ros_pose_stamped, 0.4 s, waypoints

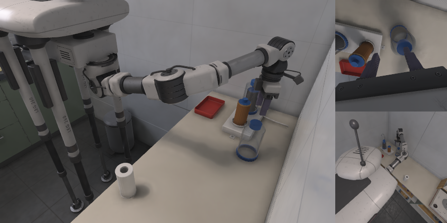R 817 235 219, -1 0 -100, 41 -91 -1, 58. Base. Camera 872 -501 658, -44 69 -58, 84 54 0
pose: {position: {x: 0.8172, y: 0.2354, z: 0.2186}, orientation: {x: -0.978, y: -0.209, z: 0.003, w: 0.002}}
gripper: {position: 0.0577}
base: {forward: 0.0000, left: 0.0000, turn_left: 0.000}

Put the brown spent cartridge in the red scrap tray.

pose: {position: {x: 0.7748, y: 0.3155, z: 0.2212}, orientation: {x: -0.978, y: -0.209, z: 0.000, w: 0.000}}
gripper: {position: 0.0736}
base: {forward: -0.0001, left: -0.0002, turn_left: 0.000}
